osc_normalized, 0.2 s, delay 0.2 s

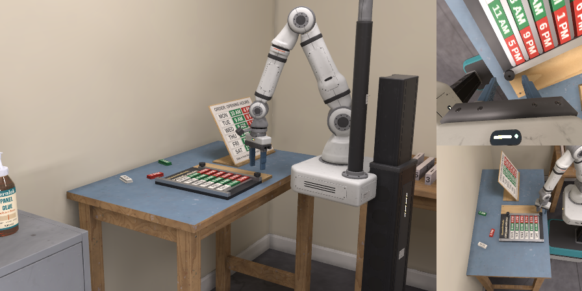R 343 154 77, 0 0 -100, 97 -25 0, 55. Base. Camera -915 1859 669, 63 -74 -24, -76 -65 0

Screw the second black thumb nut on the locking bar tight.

[0.000, 0.000, 0.184, 0.000, 0.000, 0.000, 0.01, 0.000, 0.000, 0.000]
